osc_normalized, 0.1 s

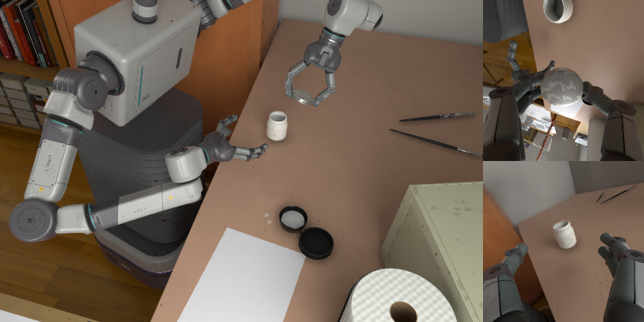R 463 -19 917, 23 96 -17, 92 -28 -27, 111, tips 0 -65 146, 12 64 147, -12 64 147. L 587 58 1052, -17 -36 -92, 92 28 -28, 55, tips 0 35 145, 12 -36 146, -12 -38 146. Camera 919 -801 1728, -36 60 -71, 85 53 1

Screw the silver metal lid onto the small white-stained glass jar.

[-0.004, 0.076, -0.047, -0.043, -0.089, -0.012, -0.77, 0.000, 0.000, 0.000, 0.000, 0.000, 0.000, 0.000, 0.000, 0.000, -0.002, 0.076, -0.043, 0.098, -0.030, 0.025, 0.37, 0.000, 0.000, 0.000, 0.000, 0.000, 0.000, 0.000, 0.000, 0.000]
